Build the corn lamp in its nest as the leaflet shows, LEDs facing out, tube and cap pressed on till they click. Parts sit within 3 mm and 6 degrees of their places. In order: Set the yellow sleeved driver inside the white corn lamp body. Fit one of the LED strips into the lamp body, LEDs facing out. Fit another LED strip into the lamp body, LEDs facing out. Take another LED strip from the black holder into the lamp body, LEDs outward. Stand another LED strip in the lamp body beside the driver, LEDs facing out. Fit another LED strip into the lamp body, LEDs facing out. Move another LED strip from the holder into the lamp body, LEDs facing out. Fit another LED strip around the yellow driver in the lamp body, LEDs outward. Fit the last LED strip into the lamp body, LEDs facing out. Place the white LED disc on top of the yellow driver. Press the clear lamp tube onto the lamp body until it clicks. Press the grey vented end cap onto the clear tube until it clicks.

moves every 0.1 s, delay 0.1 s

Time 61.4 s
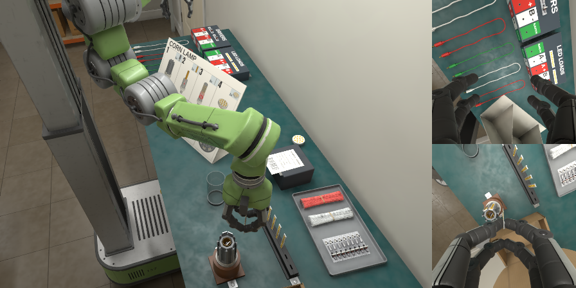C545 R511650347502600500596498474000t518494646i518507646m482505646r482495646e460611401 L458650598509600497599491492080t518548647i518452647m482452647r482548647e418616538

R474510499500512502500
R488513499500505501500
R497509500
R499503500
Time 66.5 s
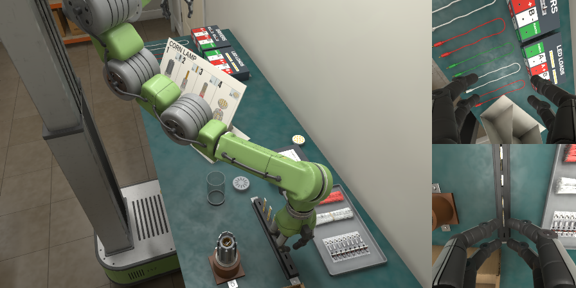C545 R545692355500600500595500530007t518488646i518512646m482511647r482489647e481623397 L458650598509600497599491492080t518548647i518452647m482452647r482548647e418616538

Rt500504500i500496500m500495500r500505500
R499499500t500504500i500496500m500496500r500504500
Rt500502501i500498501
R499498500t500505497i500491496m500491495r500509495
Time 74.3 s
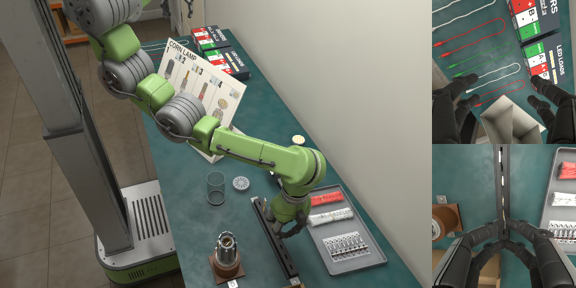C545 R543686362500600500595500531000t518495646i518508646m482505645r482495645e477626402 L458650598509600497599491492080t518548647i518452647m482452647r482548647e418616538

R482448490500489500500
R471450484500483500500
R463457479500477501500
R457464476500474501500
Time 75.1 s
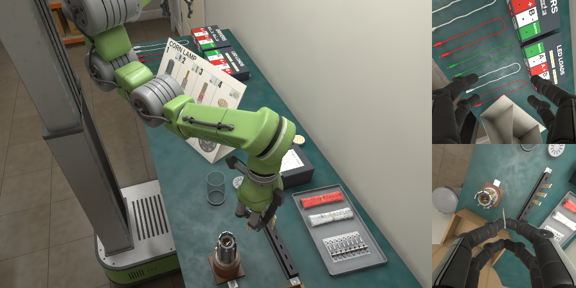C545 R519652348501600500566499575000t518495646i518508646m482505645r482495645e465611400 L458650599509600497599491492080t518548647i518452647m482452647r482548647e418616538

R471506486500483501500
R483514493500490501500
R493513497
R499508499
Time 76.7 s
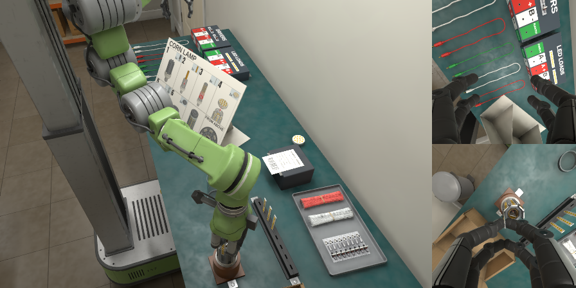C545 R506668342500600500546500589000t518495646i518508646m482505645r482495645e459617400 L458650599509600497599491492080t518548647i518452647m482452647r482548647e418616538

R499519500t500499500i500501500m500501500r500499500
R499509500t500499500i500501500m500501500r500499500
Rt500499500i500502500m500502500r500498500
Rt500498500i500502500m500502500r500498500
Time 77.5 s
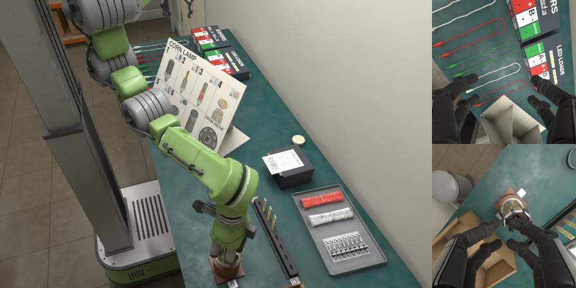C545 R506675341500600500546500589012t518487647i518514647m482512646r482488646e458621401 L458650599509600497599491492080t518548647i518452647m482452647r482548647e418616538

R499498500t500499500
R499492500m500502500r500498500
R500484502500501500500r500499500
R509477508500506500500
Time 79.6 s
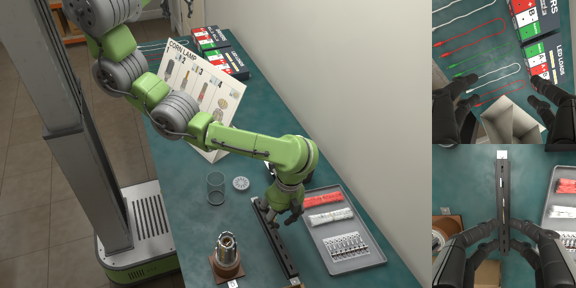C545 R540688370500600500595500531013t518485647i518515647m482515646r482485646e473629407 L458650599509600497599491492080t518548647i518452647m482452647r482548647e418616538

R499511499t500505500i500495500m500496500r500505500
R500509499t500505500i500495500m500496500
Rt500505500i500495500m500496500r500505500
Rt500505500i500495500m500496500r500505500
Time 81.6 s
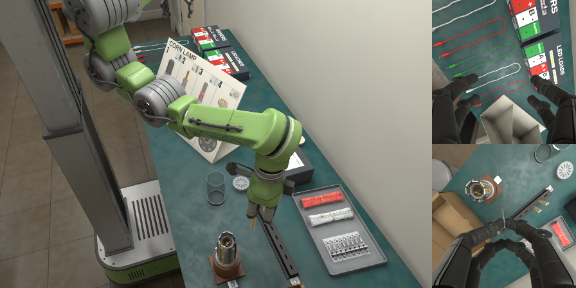C545 R523657354501600500530500595000t518495646i518507647m482506645r482496646e466613402 L458650598509600497599491492080t518548647i518452647m482452647r482548647e418616538

R470485480500460501500e491491494
R477503485500471501500e493503496
R487513492500483501500e496509499 Le500500500
R495513497
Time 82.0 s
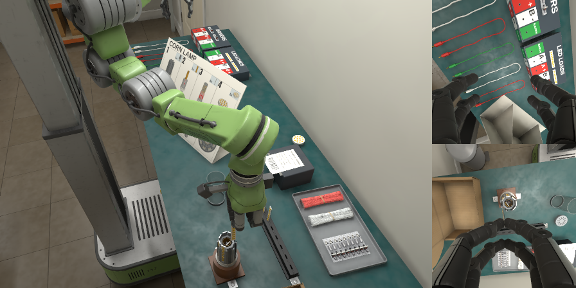C545 R512650346500600500474500597000t518495646i518507647m482506645r482496646e461608400 L458650599509600497599490492080t518548647i518452647m482452647r482548647e418616538

R498508499
hold
hold
hold
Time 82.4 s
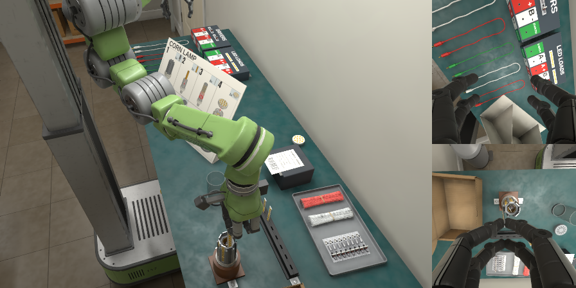C545 R511654345500600500468500595000t518495646i518507647m482506645r482496646e461610400 L458650599509600497599491492080t518548647i518452647m482452647r482548647e418616538

R499500502
R500501503500501500500
R500504502
R500508501
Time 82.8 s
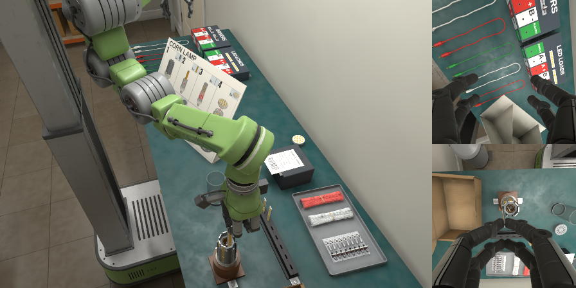C545 R511654346500600500469500595000t518495646i518507647m482506645r482496646e461610401 L458650599509600497599491492080t518548647i518452647m482452647r482548647e418616538

R499510500
R499510500
R498508500
R498507500
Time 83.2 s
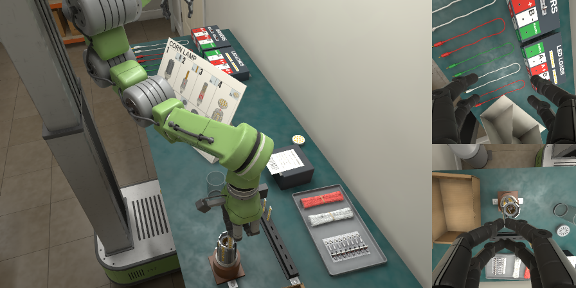C545 R511659346499600500469499595000t518495646i518507647m482506645r482496646e461613401 L458650599509600497599491492080t518548647i518452647m482452647r482548647e418616538

hold
hold
R499499500
hold
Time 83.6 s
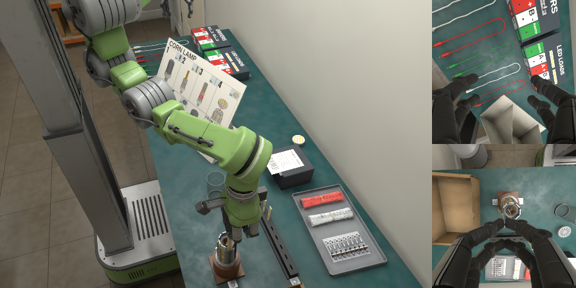C545 R511660346500600500469500595000t518495646i518507647m482506645r482496646e460614401 L458650599509600497599491492080t518548647i518452647m482452647r482548647e418616538

R499501500
R499508499
R499517498
R499526498
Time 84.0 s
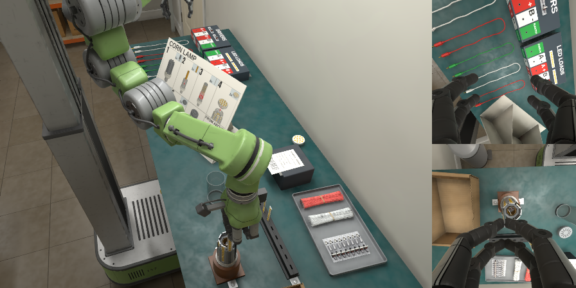C545 R511662345500600500469500595000t518495646i518507647m482506645r482496646e460615401 L458650599509600497599491492080t518548647i518452647m482452647r482548647e418616538

R499531499t500513494i500480490m500483492r500517491
R499527500t500504498i500493497m500494497r500506497
R499518500t500499500i500501500m500501500r500499500
R499508500t500499500i500501500m500501500r500499500
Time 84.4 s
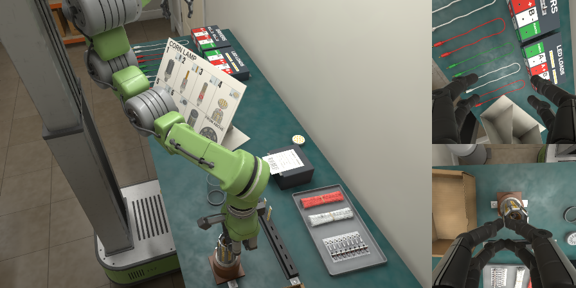C545 R511674345499600501469499595000t518494647i518508647m482507646r482495646e460621401 L458650598509600497599491492080t518548647i518452647m482452647r482548647e418616538

R499502500t500499500i500502500m500501500r500499500
Rt500498500i500502500m500502500r500498500
Rt500494500i500505500m500505500r500494500
Rt500493499i500506499m500506500r500493500
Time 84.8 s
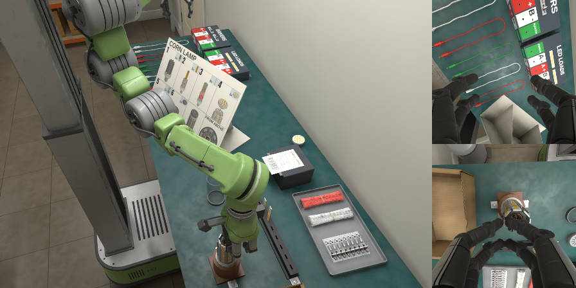C545 R511675345500600500469500595003t518491647i518510647m482509646r482493646e460622401 L458650599509600497599491492080t518548647i518452647m482452647r482548647e418616538

Ri500504499r500494500
Rt500498500
Rr500498500
hold
R498494500
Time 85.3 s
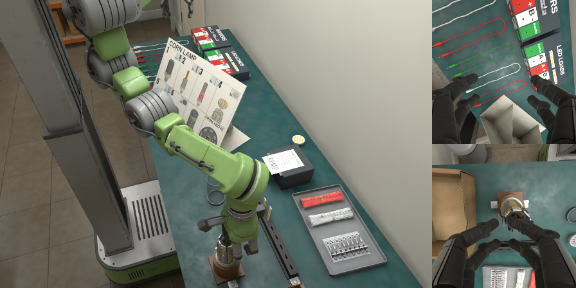C545 R511675345500600500469500595014t518485647i518515646m482514646r482486646e460622401 L458650599509600497599491492080t518548647i518452647m482452647r482548647e418616538

R499486500
R505480506500509500500
R514478515500521500500
R522490523500534500500
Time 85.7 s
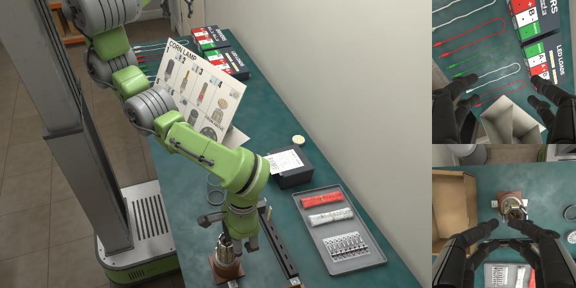C545 R512671346500600500474500596013t518485647i518515646m482515646r482486646e460620402 L458650598509600497599491492080t518548647i518452647m482452647r482548647e418616538

R528508530500544500500
R531521533500549500500
R530524534500550499500
R528524534500550499500
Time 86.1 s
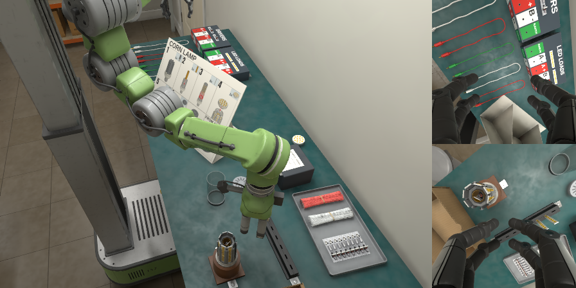C545 R523672357499600500531500595013t518485647i518515646m482515646r482486646e464624405 L458650599509600497599491492080t518548647i518452647m482452647r482548647e418616538

R526523535500550499500e508513511
R523521532500545499500
R519518528500538499500
R512515519500525499500
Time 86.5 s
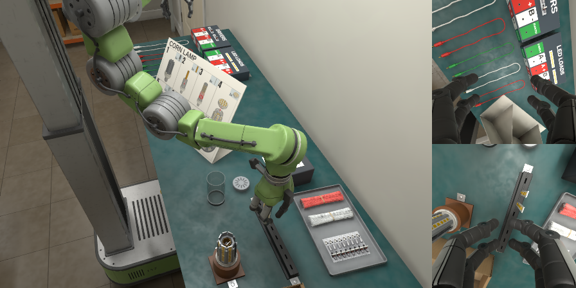C545 R534682371499600499584501554014t518485647i518515646m482515646r482486646e468631409 L458650599509600497599491492080t518548647i518452647m482452647r482548647e418616538

R505513509500513499500
R501509503501505499500
hold
hold
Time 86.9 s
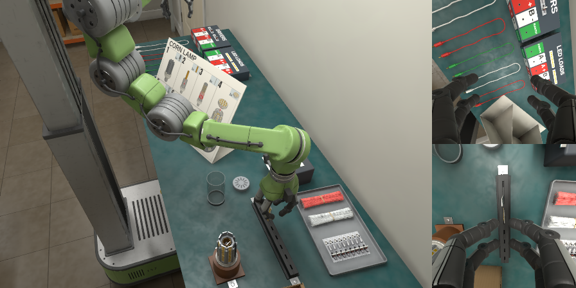C545 R538688377500600500595500531014t518485647i518515646m482515646r482486646e469634410 L458650599509600497599491492080t518548647i518452647m482452647r482548647e418616538

R499504499500500500500
R499509500t500503500i500498500m500498500r500502500
R500511500t500505500i500496500m500496500r500504500
R500509500t500505499i500496500
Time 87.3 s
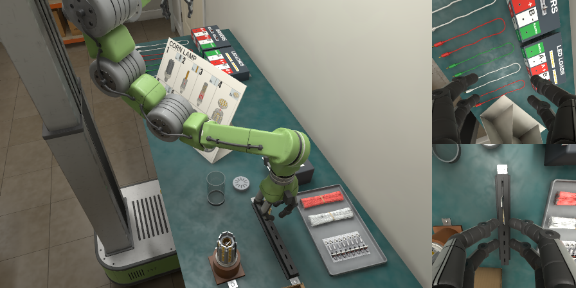C545 R538690377500600500595500531013t518486647i518515646m482514646r482486646e469634410 L458650599509600497599490492080t518548647i518452647m482452647r482548647e418616538

R499505500t500505500i500495500m500496500r500504500
Rt500505500i500495500m500496500r500504500
Rt500504500i500495500m500496500r500504500
Rt500501500i500495500m500496500r500504500
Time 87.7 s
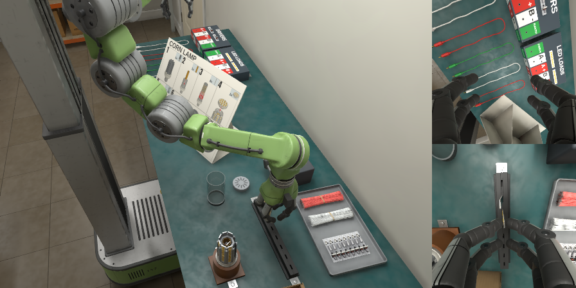C545 R538692377500600500595500531001t518492647i518509647m482510646r482490646e469635410 L458650599509600497599491492080t518548647i518452647m482452647r482548647e418616538

Ri500500499m500496500r500504500
R499499500t500505498i500494497m500496498r500505498
R499493500t500512494i500485492m500487493r500513493
R499484499t500517491i500476488m500479488r500521488
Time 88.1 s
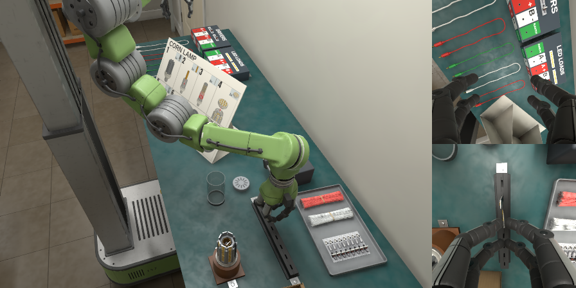C545 R538692377500600500595500531000t518493647i518509647m482507647r482493647e469635410 L458650599509600497599491492080t518548647i518452647m482452647r482548647e418616538

R499472499500498500500t500517491i500475487m500478488r500521488
R498464497500494500500i500476487m500479488r500521488
R494461491500480500500
R489463484500465501500
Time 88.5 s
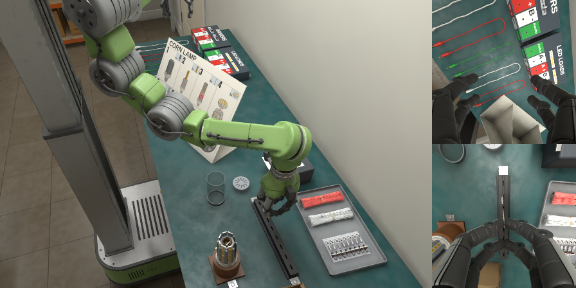C545 R538682376500600500594500535000t518495646i518507646m482505645r482495645e469632410 L458650599509600497599491492080t518548647i518452647m482452647r482548647e418616538

R486469481500455501500
R484475480500451500500
R483478481500450500500
R482478481500450501500
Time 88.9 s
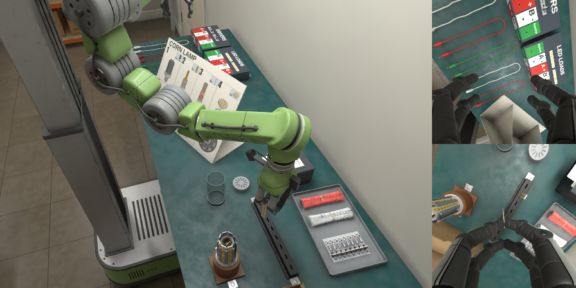C545 R533669369500600500559500581000t518495646i518507646m482505645r482495645e468624407 L458650599509600497599491492080t518548647i518452647m482452647r482548647e418616538

R481478482500450501500
R479479482500450501500
R477479483500450500500
R476478482500450500500
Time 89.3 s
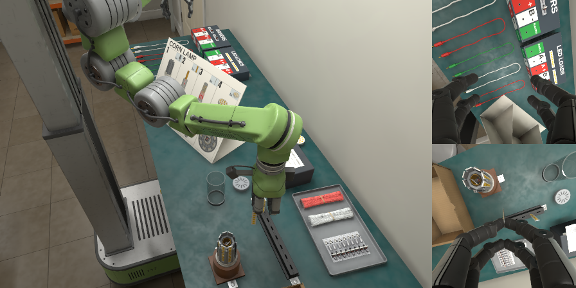C545 R525660361500600500492500600000t518495646i518507646m482505645r482495645e465616406 L458650599509600497599491492080t518548647i518452647m482452647r482548647e418616538

R476478482500450500500e492483496
R476480482500452500500e494491495
R478489484499459500500e495500495 Le500499500
R482499486499468501500e495502497
